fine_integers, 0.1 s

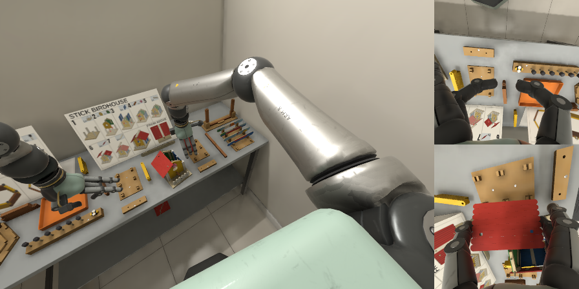R 680 -94 107, 13 -2 -99, -99 -7 -13, 112, tips 0 -68 147, 23 74 147, 0 61 149, -23 74 147. L 493 292 164, 0 0 -100, -18 98 0, 28, tips 0 24 129, 23 -103 129, 0 -22 130, -23 -101 131. Base. Camera 129 -30 682, 62 -27 -74, -39 -92 0
67982,-9438,10690,-22324,20898,-1691,11208,0,-6835,14723,2303,7410,14701,0,6143,14915,-2303,7412,14687,49254,29187,16353,-2915,31254,-22,2762,0,2361,12894,2303,-10258,12910,0,-2171,13027,-2303,-10117,13050,0,0,0

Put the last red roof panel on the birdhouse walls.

66264,-8327,9799,-25843,18825,-2192,10996,0,-6755,14778,2303,7367,14723,0,5977,14948,-2303,7323,14695,49235,29210,16331,-2915,31258,-27,2771,0,2414,12893,2303,-10185,12974,0,-2135,13022,-2303,-10360,12813,-2,1,-3
